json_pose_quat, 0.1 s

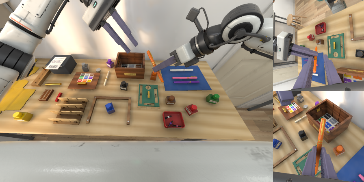R 464 -96 163, 32 53 -78, 68 -71 -20, 12. L 478 21 260, -30 -64 -70, -8 75 -65, 29. Base. Head 0 56. Camera 141 0 453, 56 0 -83, 0 -100 0
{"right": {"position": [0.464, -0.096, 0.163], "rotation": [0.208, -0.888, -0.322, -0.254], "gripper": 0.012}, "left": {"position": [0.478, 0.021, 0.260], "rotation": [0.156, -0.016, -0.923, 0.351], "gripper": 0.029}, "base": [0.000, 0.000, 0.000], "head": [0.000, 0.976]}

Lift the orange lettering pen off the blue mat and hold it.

{"right": {"position": [0.448, -0.070, 0.175], "rotation": [0.209, -0.815, -0.449, -0.302], "gripper": 0.000}, "left": {"position": [0.478, 0.021, 0.261]}, "head": [-0.002, 0.976]}
